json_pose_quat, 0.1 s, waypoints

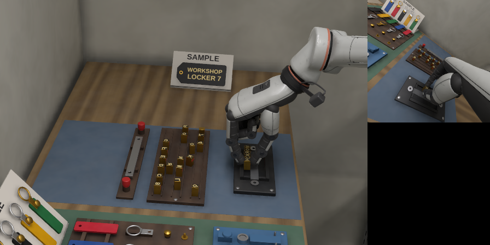R 483 -139 46, 0 2 -100, 96 28 1, 0, tips 21 51 176, 23 81 178, 10 64 89, -14 61 80, -31 60 72. Base. Camera 170 947 799, 34 -79 -51, -91 -41 3
{"arm": {"position": [0.483, -0.139, 0.046], "rotation": [0.004, -0.599, -0.801, -0.007], "gripper": 0.000, "thumb": [0.021, 0.051, 0.176], "index": [0.023, 0.081, 0.178], "middle": [0.010, 0.064, 0.089], "ring": [-0.014, 0.061, 0.080], "little": [-0.031, 0.060, 0.072]}, "base": [0.000, 0.000, 0.000]}

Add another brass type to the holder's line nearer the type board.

{"arm": {"position": [0.484, -0.140, 0.043], "rotation": [0.001, -0.599, -0.801, -0.009], "thumb": [0.022, 0.064, 0.172], "index": [0.025, 0.070, 0.174], "ring": [-0.014, 0.061, 0.079], "little": [-0.030, 0.058, 0.073]}}
